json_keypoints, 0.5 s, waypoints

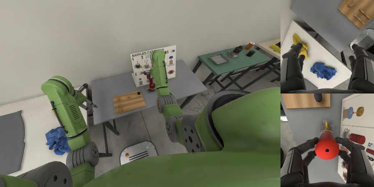R 572 -286 112, 0 0 -100, 100 -1 0, 41, tips 19 -29 146, 18 28 146, -18 28 146, -18 -28 146. L 483 234 196, 26 3 -97, -76 -61 -22, 126, tips 18 74 147, 18 -74 147, -18 -74 147, -18 74 147. Base. Head -17 57. Camera 100 -22 755, 51 -16 -84, -30 -95 0
{"right": {"points": [571.8, -286.4, 231.7, 541.7, -285.9, 111.6, 602.9, -286.7, 111.9], "thumb": [18.7, -28.9, 145.9], "index": [18.4, 28.4, 146.3], "middle": [-18.4, 28.2, 146.2], "ring": [-18.4, -28.0, 146.0]}, "left": {"points": [452.3, 231.3, 312.2, 427.5, 189.8, 180.3, 538.6, 279.2, 212.2], "thumb": [18.4, 74.0, 146.6], "index": [18.4, -74.1, 146.5], "middle": [-18.4, -74.1, 146.5], "ring": [-18.4, 74.1, 146.5]}, "base": [0.0, 0.0, 0.000], "head": [-0.305, 1.003]}

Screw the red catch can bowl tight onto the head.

{"right": {"points": [571.1, -286.3, 231.7, 548.5, -288.5, 111.7, 594.3, -284.2, 111.8], "thumb": [18.8, -16.8, 143.7], "index": [19.4, 8.1, 140.4], "middle": [-17.4, 8.0, 140.1], "ring": [-17.4, -8.0, 140.0]}, "left": {"points": [452.5, 231.7, 312.0, 427.8, 190.0, 180.2, 538.9, 279.4, 212.0]}}
